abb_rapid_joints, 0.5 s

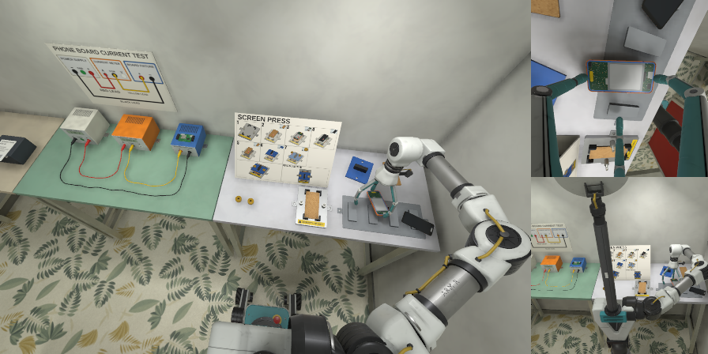R joints 109 55 -125 72 -68 84 29, 548 -386 50, -21 6 -98, -92 31 22, 125, tips 0 -74 199, 64 41 199, -49 29 201. Torso joints 335. Base. Camera 86 -4 994, 50 5 -87, 10 -100 -1
MoveAbsJ [109.4,54.6,-125.1,71.5,-68.3,84.3,29.2], vmax, fine, tool0;
g_MoveTo 125.3;
Set_thumb [0.0,-73.6,199.3];
Set_index [64.3,41.4,199.4];
Set_middle [-49.3,28.7,200.6];
Set_torso [335.4];
Set_base [0.0,0.0,0.0];

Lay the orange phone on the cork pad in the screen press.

MoveAbsJ [110.4,54.7,-124.9,71.6,-68.2,85.5,29.3], vmax, fine, tool0;
g_MoveTo 110.3;
Set_thumb [0.0,-62.3,200.4];
Set_index [55.3,26.4,201.4];
Set_middle [-49.8,28.8,200.8];
Set_base [-0.1,0.0,0.0];
